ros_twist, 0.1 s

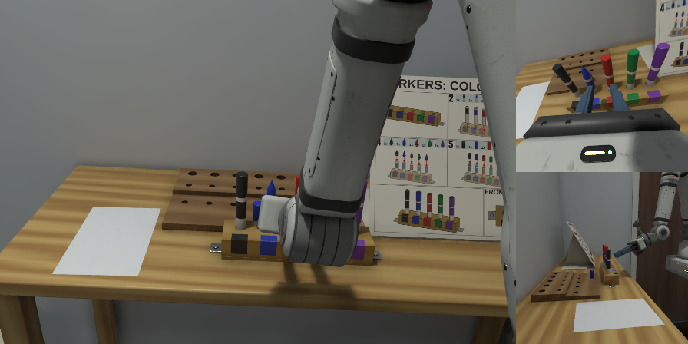R 546 125 104, 90 -1 -43, -6 -99 -12, 31. Base. Camera -69 219 463, 90 -6 -43, -4 -100 4

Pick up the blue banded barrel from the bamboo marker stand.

twist: {linear: {x: 0.034, y: 0.078, z: -0.068}, angular: {x: -0.33, y: -0.85, z: -0.06}}
gripper: {position: 0.031}
cmd_vel: {linear: {x: 0.000, y: 0.000}, angular: {z: 0.00}}
